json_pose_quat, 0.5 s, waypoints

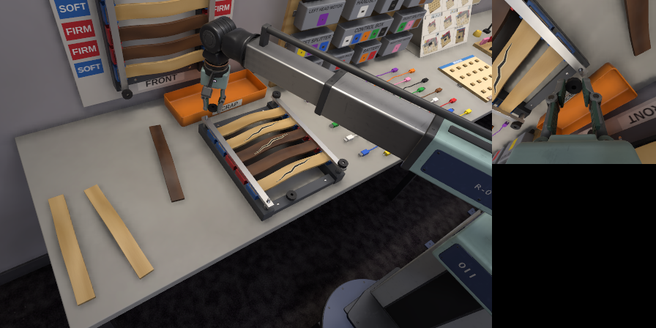R 337 -779 873, 0 0 -100, 76 -65 0, 29. Base. Camera 726 -148 1517, -43 -47 -77, -84 53 14
{"arm": {"position": [0.337, -0.779, 0.873], "rotation": [0.001, -0.908, -0.418, 0.000], "gripper": 0.029}, "base": [0.000, 0.000, 0.000]}

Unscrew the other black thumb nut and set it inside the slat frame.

{"arm": {"position": [0.299, -0.779, 0.874], "rotation": [0.000, -0.997, 0.083, -0.001], "gripper": 0.000}}
